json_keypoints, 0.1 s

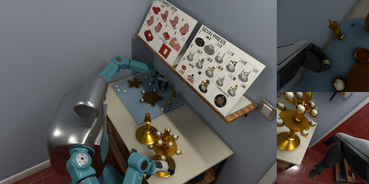R 454 -233 272, 0 0 -100, 95 30 0, 96, tips 15 -12 123, 21 106 124, 4 106 125. L 511 627 28, 0 0 -100, -96 -27 0, 15, tips 15 -31 125, 24 -61 126, 6 -61 126. Base. Camera 388 -745 1347, -4 71 -71, 100 5 -1
{"right": {"points": [454.5, -232.3, 391.8, 399.1, -250.1, 271.9, 509.8, -215.4, 271.7], "thumb": [15.0, -12.0, 123.1], "index": [21.2, 105.6, 124.2], "middle": [4.1, 106.3, 125.3]}, "left": {"points": [510.3, 627.1, 148.1, 493.8, 622.6, 28.1, 527.4, 632.1, 28.2], "thumb": [15.1, -31.3, 125.2], "index": [24.3, -61.2, 125.8], "middle": [6.3, -61.3, 126.0]}, "base": [0.0, 0.0, 0.000]}

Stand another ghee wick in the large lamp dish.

{"left": {"points": [510.4, 626.1, 152.1, 501.0, 623.6, 32.1, 520.3, 629.1, 32.1], "thumb": [16.1, -42.4, 121.7], "index": [23.6, -56.0, 124.4], "middle": [6.3, -60.6, 124.8]}, "base": [0.0, -0.1, 0.000]}
